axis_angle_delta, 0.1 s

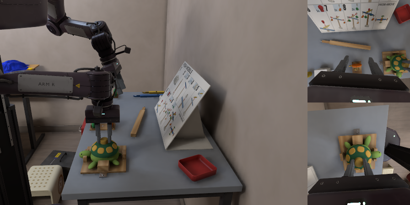R 360 40 86, -1 0 -100, -91 -41 0, 25. L 317 287 189, 35 9 -93, 24 -97 0, 61. Base. Camera 737 -636 524, -26 89 -36, 96 29 3

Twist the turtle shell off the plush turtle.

right position: 0.0 0.0 0.0; rotation: 0.00 0.00 1.00 25.5; gripper: 0.0
left position: 0.0 0.0 0.0
